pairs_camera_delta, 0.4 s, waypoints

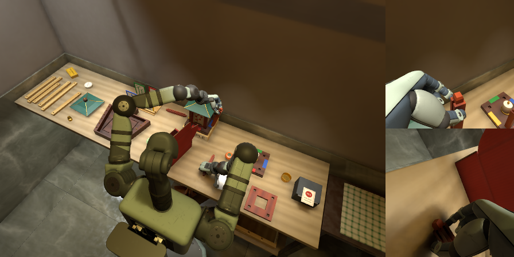R 72 250 1316, 6 45 89, -89 -38 25, 20, tips 12 17 105, 13 62 105, 5 37 62, -8 34 55. L 131 -88 1128, 48 75 46, -47 66 -58, 8, tips 12 -23 105, 13 -51 105, 5 -37 60, -8 -34 52. Base. Camera 1204, 3 -61 -79

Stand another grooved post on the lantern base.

R: position x=+0 y=+0 z=+0 grip=-13 thumb thumb_x=+0 thumb_y=+9 thumb_z=+0 index index_x=+0 index_y=-9 index_z=+0 middle middle_x=+0 middle_y=+0 middle_z=+0 ring ring_x=+0 ring_y=+0 ring_z=+0 | L: position x=+0 y=+0 z=+0 grip=-8 thumb thumb_x=+0 thumb_y=-3 thumb_z=-1 index index_x=+0 index_y=+3 index_z=-1 middle middle_x=+0 middle_y=+0 middle_z=+1 ring ring_x=+0 ring_y=+0 ring_z=+0 | base forward=+0 left=+0 turn_left=+0.0
